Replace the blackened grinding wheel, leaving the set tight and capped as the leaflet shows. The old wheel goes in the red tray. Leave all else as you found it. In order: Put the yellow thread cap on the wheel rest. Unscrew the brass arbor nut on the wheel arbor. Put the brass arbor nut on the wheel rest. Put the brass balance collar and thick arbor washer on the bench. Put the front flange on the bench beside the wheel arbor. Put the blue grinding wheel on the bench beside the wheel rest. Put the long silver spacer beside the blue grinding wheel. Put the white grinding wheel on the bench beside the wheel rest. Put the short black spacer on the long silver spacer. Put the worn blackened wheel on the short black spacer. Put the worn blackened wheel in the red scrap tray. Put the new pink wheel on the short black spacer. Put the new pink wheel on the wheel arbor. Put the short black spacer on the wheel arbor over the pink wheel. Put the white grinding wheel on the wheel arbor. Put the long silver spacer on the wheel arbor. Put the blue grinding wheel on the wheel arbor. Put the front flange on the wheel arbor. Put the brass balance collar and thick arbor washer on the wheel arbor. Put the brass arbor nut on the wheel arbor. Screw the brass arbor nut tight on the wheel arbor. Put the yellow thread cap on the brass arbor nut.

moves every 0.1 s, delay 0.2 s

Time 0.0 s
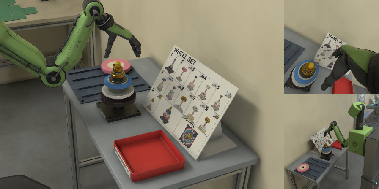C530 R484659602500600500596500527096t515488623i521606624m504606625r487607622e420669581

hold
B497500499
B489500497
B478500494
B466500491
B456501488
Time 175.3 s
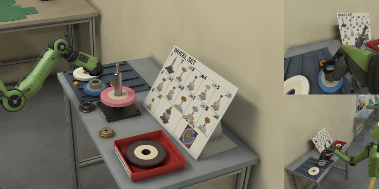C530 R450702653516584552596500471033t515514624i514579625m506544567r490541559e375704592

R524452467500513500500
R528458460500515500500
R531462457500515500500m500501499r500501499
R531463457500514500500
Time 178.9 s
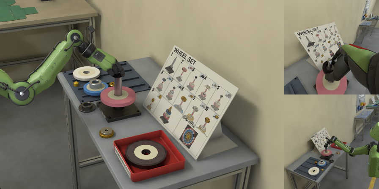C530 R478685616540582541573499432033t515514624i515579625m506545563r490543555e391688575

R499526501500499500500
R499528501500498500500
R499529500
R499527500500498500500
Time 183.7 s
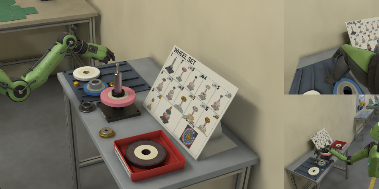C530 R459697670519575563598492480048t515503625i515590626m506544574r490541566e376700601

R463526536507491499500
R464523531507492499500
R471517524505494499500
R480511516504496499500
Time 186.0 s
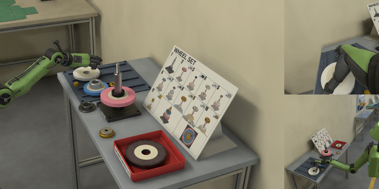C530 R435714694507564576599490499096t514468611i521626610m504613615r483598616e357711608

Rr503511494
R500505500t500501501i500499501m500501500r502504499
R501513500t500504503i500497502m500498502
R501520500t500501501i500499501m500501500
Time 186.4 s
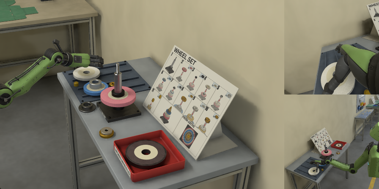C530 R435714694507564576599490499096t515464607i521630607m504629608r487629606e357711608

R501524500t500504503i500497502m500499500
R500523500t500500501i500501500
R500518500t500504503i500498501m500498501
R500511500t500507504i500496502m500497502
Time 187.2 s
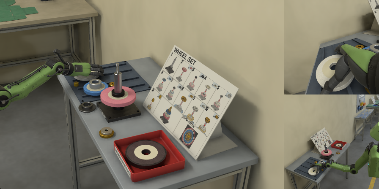C530 R435725694507564576599490499096t516469611i521625610m504627611r488628607e355712607

R500502499t499506505i500492506m500492506r500491507
Rt499512509i500488509m500489509r500487509
Rt499512509i500488509m500489509r500487509
Rt498510506i500489507m500491506
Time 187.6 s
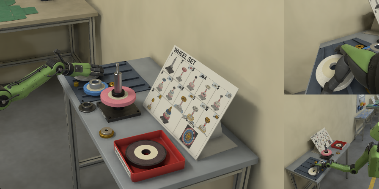C530 R435726694507564576599490499096t517468611i521623613m504623614r488623611e355712607

Rt498502502i500495503m500501498r500501499
Rt497496496i500499500m500497500r500498501
Rt497503500i500498500m500494501r500497501
Rt497513505i500492503m500490504r500497501
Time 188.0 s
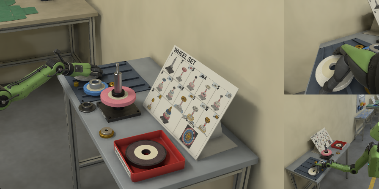C530 R436726693508564576599490499096t518473616i521611621m504619618r487618615e355712606

Rt498520509i500488504m500489504r500496502
Rt498516507m500490503r500496502
Rt499520507i499490504m500482506r500495502
Rt499524507i499489504m500479507r501493502
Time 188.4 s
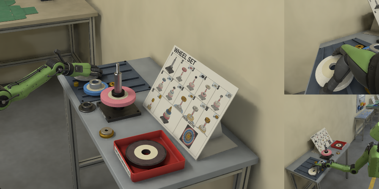C530 R436726693508564576599490499096t517476617i521603624m504618619r487617616e355712606

Ri499491503
Rt498522506i499494502
Rt498519506i498498501m500483504
Rt497513504i498502500m501485504r501497501
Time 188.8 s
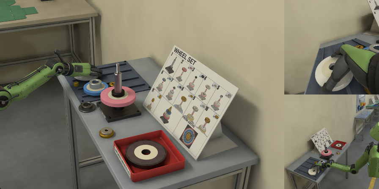C530 R436725693508564577599489499096t518478618i522597627m504617622r487616616e355712606

Rt497509503i498504499m501485504
Rt497507502i499505499m501486504
R499501502t497504501i499505499
R499499502t497503500i499504498m500486503r501497501
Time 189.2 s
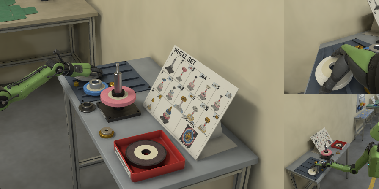C530 R436726693508564576599488499096t518479619i521600626m504619622r487617616e355713606

R499497502501500501500t497502500i499504498m500487503
R499494502t498502500i499503499r500498501
R499492502502500500500t499502501i500499501m500489503
R499490501t500505502i500495502m500487503r500497501
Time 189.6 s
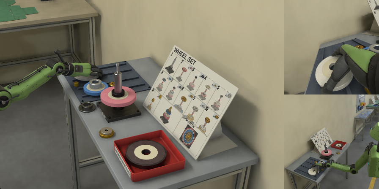C530 R436725693508564577599489499096t516477617i521604624m504618622r487617616e355713606

R499486500t501512504i500491503m501484504r501494502
R499481499t501520506i500488503m501482504r501494502
R500474500500500500500t500518506
R500469500t499516505i500496501m502483503r501494502
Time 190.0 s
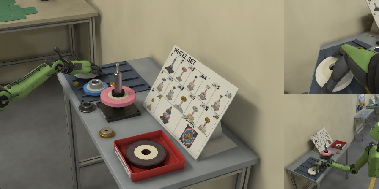C530 R436721694508563578599489498096t517477618i520599626m503617622r487616616e355712606

R501462499t498512504i500503499m502486503r502496502
R501458497500501500500t497507502i500507498m502487503
R506455489500503500500t496504501i500508498m503487503r502496502
R513454477500506500500t497502500i500509497m503487503r501496502
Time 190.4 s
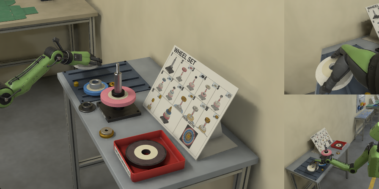C530 R436708693509563577599489498096t518480619i521594627m502619622r486617616e357710608

R520458464500509500500t498502500m502488503
R525465455500511500500i500503499
R528471451500512500500t499505502i500501500m501488503r501495502
R529473450500513500500t500509503i500499500m501487503r501494502
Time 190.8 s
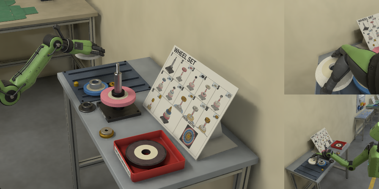C530 R442691682516563576599490488096t516477617i521599626m504617622r487616617e365707607

R529474450500514500500t500510504i500498501m501486503
R529473449500514500500t500509503m501487503
R528473449499514499500t499506502i500501500m501488503r501495502
R528472449499515500500t498504501i500503499m501489502r501496501
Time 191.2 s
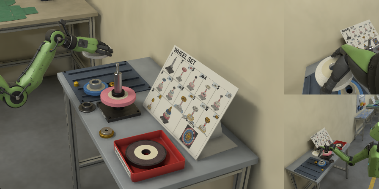C530 R455680662530562572595490469096t517478618i521598626m503617622r487616617e376703595

R529473450500515500500t498503501i500503499m501489503r501497501
R529473450500515500500
R528474449500515500500t498507503i500501500m502488503r501496502
R528472449500515500500t499508503
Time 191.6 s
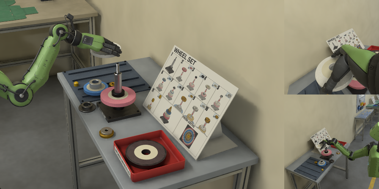C530 R467670641545562564586489450096t516477617i521599626m503617622r487616617e386695584

R524488455499512500500t499507502
R517515467499508500500t499505501i500501499m501489502
R510537480t499503501i500502500
R504543491
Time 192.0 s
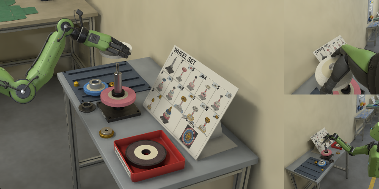C530 R478663622556563554575489435096t517478618i521600626m503618622r487616617e393686575

R500537497500498499500t499505502
R498529500t499504502i500501500
R498518500500499500500t499504501i500501500r501497501
Rt499503501i500501500
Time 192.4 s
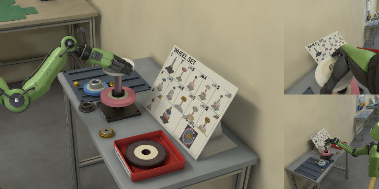C530 R480680618556563554575489435096t516476617i521601625m503617622r487615617e388692566

R499501501t500503501i500501500r501498501
Rt500506502i500499500m501489503r501496501
Rt500509503i500496501m501487503r501495502
Rt500510504
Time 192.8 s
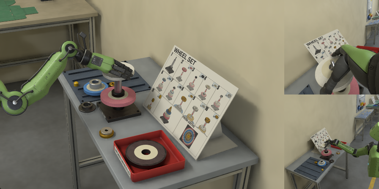C530 R480683618556563554575489435096t516476617i521602625m503617622r487616617e386693565

Rt500512504i500498500m501486503
Rt499514504i500499500r501493502
Rt498511504i500502500m502487503r501494502
Rt497507502i500506499m502487503r501494502
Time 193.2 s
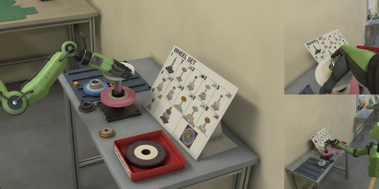C530 R480683618556563554575489435096t518478618i521595627m503618622r486616617e386693565

Rt496504501i499508498m503488503r502495502
Rt497503501m502488503r502496502
R498498500t497502500i500504499r502497501
R498497500498500500500r501496501
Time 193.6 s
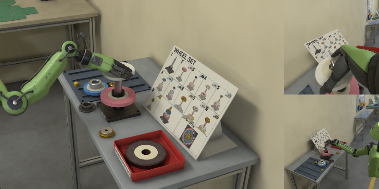C530 R480683618556563554575489435096t517478618i521600626m503618622r486616617e386693565

R497497500497499501500t499502501
R497499501496499501500t501505501
R497501500497499501500t501508503i500497501m501488503
R498504500498499501500t501508503i500498501
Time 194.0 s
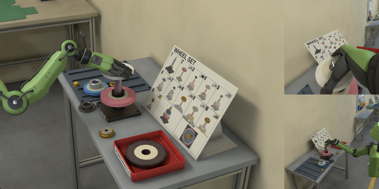C530 R480683618555565553576488436096t515476617i521603625m503617623r487615617e387693565

R499506500t499508503i500497501m501487503r500496502
R499505500t499513504i500495501m501485503r501495502
Rt498510504i500497501m501487503r501494502
Rt497508502i500499500r501493503
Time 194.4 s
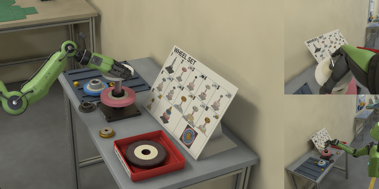C530 R479685618554566552577487437096t518478618i521599626m503618622r487616616e386694565

Rt497505501i500504499m502488502r501495502
Rt498504501i500505499m502488503r501496501
Rt497502500
R499503500m501488503
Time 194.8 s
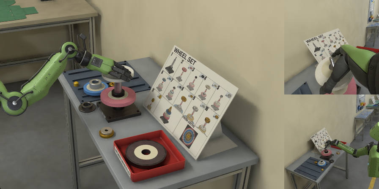C530 R479686618553567552577488437096t517478618i521600626m503618622r486616617e386694565

R498512500500498500500t498506502i500499500m501487503
R498522500t499510504i500497501m501486503
R498528500500497500500t499513504i500495501m501484503r501494502
R498529500500497500500t499513504i499498500m501486503
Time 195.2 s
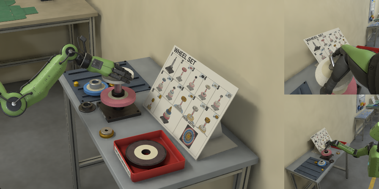C530 R479689618553566553577487438096t516478618i521598626m503618622r487616616e385695564

R498529500500496500500t499510503i499501500m501487503r501495502
R499523500500497500500t498505501i499504499m502487503r501496502
R499516500500498500500t497503501i500505499m502488503r502497501
R499508500t497502500i500504499
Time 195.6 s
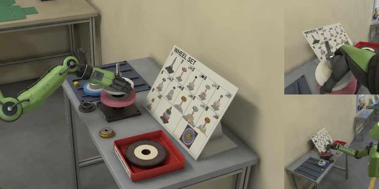C530 R479701618550566555580487442096t517479619i521597627m503619622r486617616e381698561

Rt498502500
Ri500501500r501498501
Rt500505502i500499500m500487503r500496502
Rt500509503i500496501m500485503r500495502
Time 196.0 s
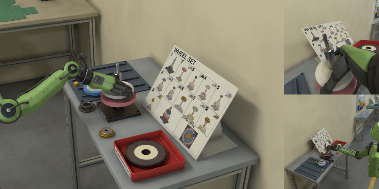C530 R479705618550566556581488443096t516478617i521602626m504618622r487616616e380700561

R499500501t500505502i500499500m500493502r500497501
Rt499500500i500504499m501500500r501500500
Rt499498499i500507498m501502499r501502499
R499500500t502496498i500508498m501502498r501503498
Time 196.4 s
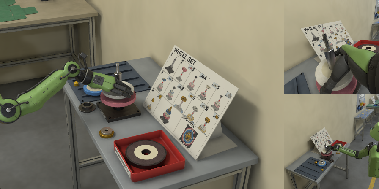C530 R479705618550566556581488443096t517478618i521597627m503619622r486617616e380700561

Rt501495497i500506497m501503497r501504497
Rt498493495i500513492m501506493r500507494
Rt496490491i500519489m500509490r500510491
R500500500t498494494i500519488m500505493r500507494
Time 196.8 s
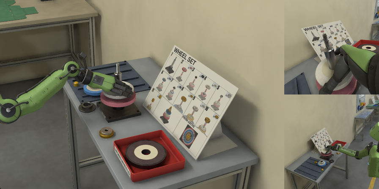C530 R479705618550566556581488443096t518473615i521605624m504622619r487621613e380700561

Rt500498498r501502498
Rm500499500
R500494500t500501501r500499501
R500484500500502500500m500499500
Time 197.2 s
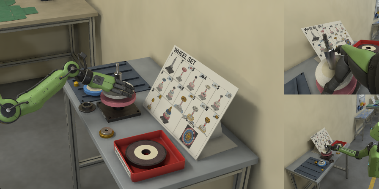C530 R479705618550567556581488443096t515466609i521625611m504628611r488628607e380700561

R499473501500503500500m500499500
R499464501500504500500
R499461501500504500500
R500459500500504500500
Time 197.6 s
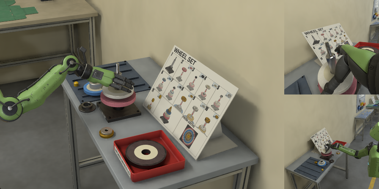C530 R479697618551567554579488440096t515467610i521626611m504627611r487627608e381698562

R500459500500503500500
R500458500499503500500
R500458501
R499458501500502500500
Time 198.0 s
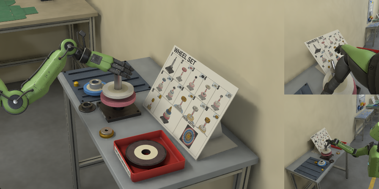C530 R479681618554566551576488436096t515467610i521626611m504627611r487627608e387693566

R494461509499499502500
R486464524497494505500
R476477538495490508500
R469494546494487509500
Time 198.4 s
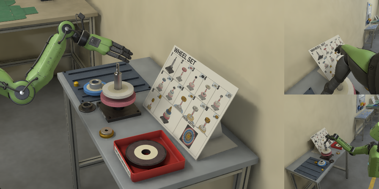C530 R477664621553568550576488436096t515467610i521626611m504627611r487627608e392686573

R464509549494485510500
R462516548494484509500
R464525544494484508500
R468536536495486506500
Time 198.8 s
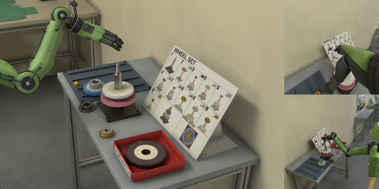C530 R464663639533578553588495453096t515467610i521626611m504627611r487627608e393684590

R476549526497490505500
R486558515498494503500
R494561507
R498560503500498500500
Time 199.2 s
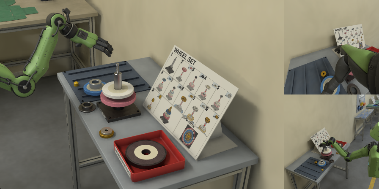C530 R451680652518584552595499469096t515467610i521626611m504627611r487627608e385692598

R499551501
R499537501500499500500
R499521500
R499509500
